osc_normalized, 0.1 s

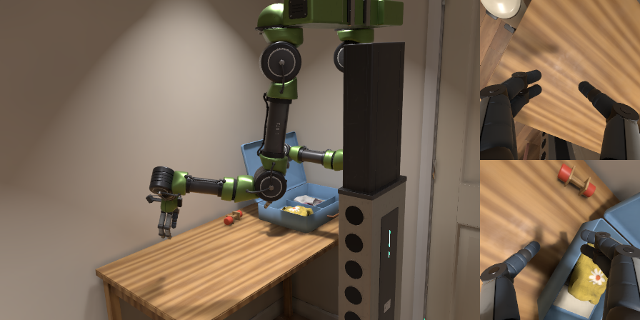R 452 -122 152, 51 -2 -86, 58 -73 36, 58, tips 0 -38 146, 12 37 146, -12 37 147. L 435 426 200, 19 -3 -98, 50 -86 12, 52, tips 0 35 145, 12 -34 146, -12 -34 146. Base. Camera -732 1243 782, 68 -69 -24, -72 -69 -5

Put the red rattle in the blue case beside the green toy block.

[0.082, 0.052, 0.001, 0.070, 0.000, -0.070, 0.11, 0.000, 0.000, 0.000, 0.000, 0.000, 0.000, 0.000, 0.000, 0.000, 0.000, 0.000, 0.000, 0.000, 0.000, 0.000, 0.16, 0.000, 0.000, 0.000, 0.000, 0.000, 0.000, 0.000, 0.000, 0.000, 0.000, 0.000, 0.000]
